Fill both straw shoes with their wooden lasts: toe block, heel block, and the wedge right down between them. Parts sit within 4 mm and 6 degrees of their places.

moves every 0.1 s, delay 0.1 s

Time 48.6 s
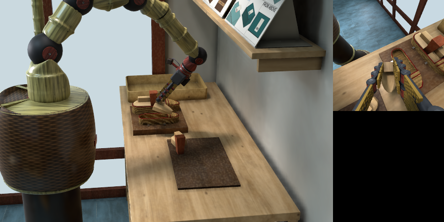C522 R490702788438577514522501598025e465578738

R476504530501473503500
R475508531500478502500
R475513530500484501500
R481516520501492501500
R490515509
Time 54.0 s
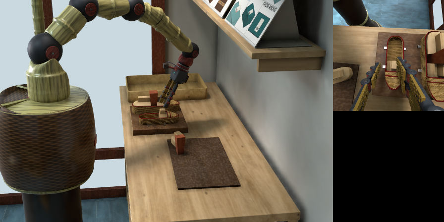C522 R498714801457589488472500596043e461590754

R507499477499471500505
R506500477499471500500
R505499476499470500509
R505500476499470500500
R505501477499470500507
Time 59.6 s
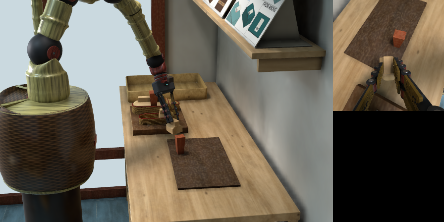C522 R504717765532586461422501438025e439569749

R482485521497481498500
R482485522498481497500
R481486522498481497500
R481486522498481497500
R481487522498481497500
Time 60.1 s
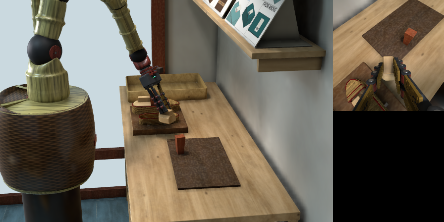C522 R495710777548583471448500415025e427563750

R481488522499481497500
R481489521499481497500
R481489521499481497500
R481491522499481497500
R481492523500481496500
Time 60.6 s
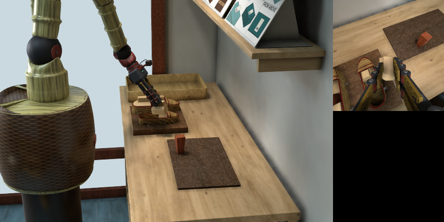C522 R485705789560579487480500402025e417560749

R481495523500480496500
R480498524500481496500
R481507523500485498500
R483516522501490499500
R489519514501495499500
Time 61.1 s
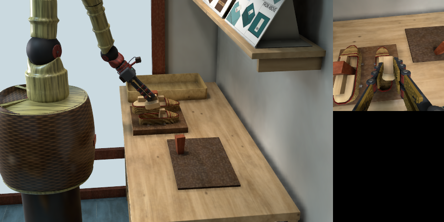C522 R476706801565576506510499401025e410563750

R494515506
R497508500
hold
hold
hold
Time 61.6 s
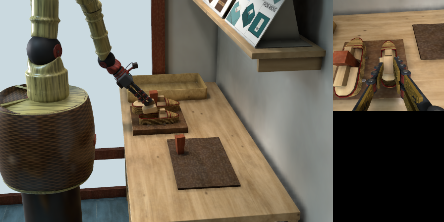C522 R474712804565575509513500401025e410567752

hold
hold
R499498500
hold
R499497499
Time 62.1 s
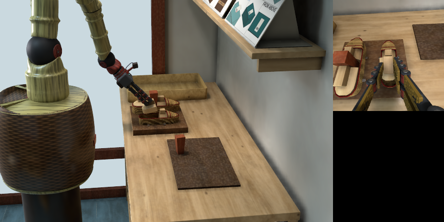C522 R474712804565575509513500401025e410567752

hold
hold
R499503498
R499508498
R498511498
R496511498
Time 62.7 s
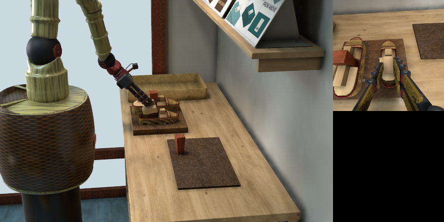C522 R474715804565575508513500401025e410570753

R495509498
R496508498500500501500
R498506498499500504500e504505503
R500506499499500507500e508502502
R502504500499500509500
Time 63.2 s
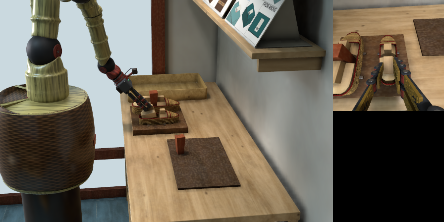C522 R473720804563578508513499401025e411572754

R502504500499500510500
R502505499499500509500
R501504498499500508500
R500501499500499506500
R498500499500499504500
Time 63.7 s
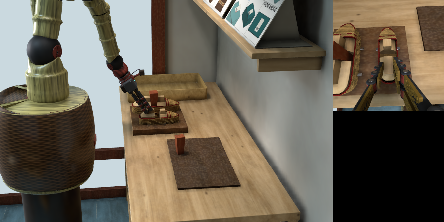C522 R474723804550587506513500401025e418570756

R498499498500500502500
hold
hold
hold
R499498499
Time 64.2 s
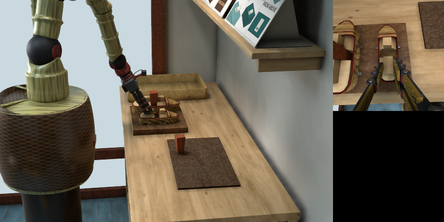C522 R474724804547588506513500401025e419569756

hold
R499498499500500500518
hold
hold
hold
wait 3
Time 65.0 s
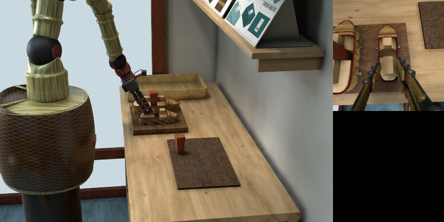C522 R474724804547588506513500401043e419569756

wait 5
R499498498
hold
hold
hold
R498491498
R497483497
R500475490
R505473480
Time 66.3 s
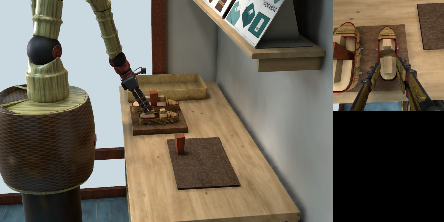C522 R474718803547588506513500401043e418564754

R513478466500499501500
R520486456500498501506
R524494451499497502500
R524496452499497502512
R524498453499497501500
